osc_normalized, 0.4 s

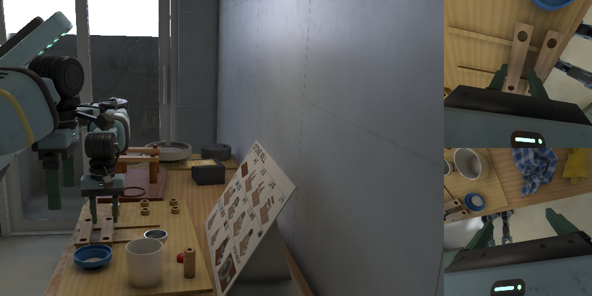R 372 -317 1078, -1 -1 -100, 1 -100 1, 110. L 391 50 865, 1 0 -100, -100 -5 -1, 44. Base. Camera 562 -1108 1358, 12 96 -24, 99 -12 3

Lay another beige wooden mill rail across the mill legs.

[0.000, 0.000, 0.000, 0.000, 0.000, 0.000, -1.00, 0.030, 0.027, -0.119, -0.002, 0.013, 0.027, 0.20, 0.000, 0.000, 0.000]
